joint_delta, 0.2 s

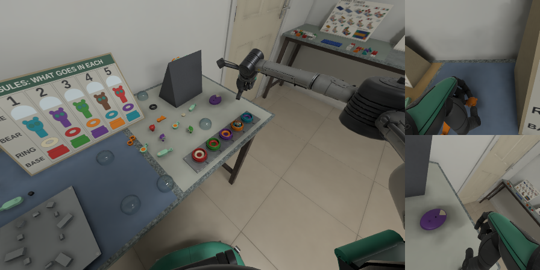R joints 86 44 -87 67 -129 63 -116, 681 -340 78, 0 0 -100, 86 -50 0, 29, tips 16 16 107, 16 77 108, 6 44 74, -10 40 66, -22 39 60. L joints 63 90 -78 97 54 -52 97, 465 554 25, 17 -21 -96, -38 -92 13, 10, tips 17 -30 106, 18 -64 108, 6 -45 66, -10 -42 59, -22 -41 53. Torso joints 242. Base. Head -14 42. Camera 135 -20 490, 63 -18 -76, -24 -97 3

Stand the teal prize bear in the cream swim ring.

R500500500500500500500499t500500500i500500500m500500500r500500500l500500500 L497492502498486464556496t500499499i501504498m500500500r500501500l501500501 B500500500
